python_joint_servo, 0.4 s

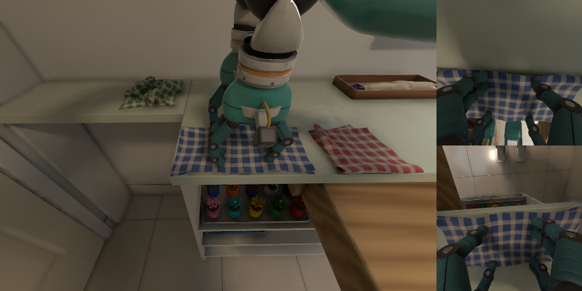R joints 63 33 -63 105 61 -93 -11, 393 -49 823, 6 2 -100, 0 100 2, 73, tips 0 -46 145, 12 44 147, -12 45 147. L joints 99 12 -104 57 -70 66 -31, 488 -45 823, -6 2 -100, 0 -100 -2, 73, tips 0 46 145, 12 -45 146, -12 -45 146. Torso joints 484. Base. Head 0 44. Camera 190 0 1044, 72 0 -69, 0 -100 0
right.servo_j([1.104, 0.582, -1.107, 1.841, 1.066, -1.628, -0.198])
right.gripper.move(0.073)
right.move_thumb(0.000, -0.046, 0.145)
right.move_index(0.012, 0.044, 0.147)
right.move_middle(-0.012, 0.045, 0.147)
left.servo_j([1.725, 0.215, -1.823, 1.000, -1.217, 1.160, -0.537])
left.gripper.move(0.073)
left.move_thumb(0.000, 0.046, 0.145)
left.move_index(0.012, -0.045, 0.146)
left.move_middle(-0.012, -0.045, 0.146)
torso.move(0.484)
base.move(0.000, 0.000, 0.000)
head.move(0.001, 0.767)

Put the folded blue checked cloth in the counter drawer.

right.servo_j([1.096, 0.579, -1.114, 1.831, 1.056, -1.616, -0.204])
right.gripper.move(0.074)
right.move_index(0.012, 0.045, 0.147)
left.servo_j([1.713, 0.206, -1.827, 0.986, -1.222, 1.154, -0.540])
left.gripper.move(0.074)
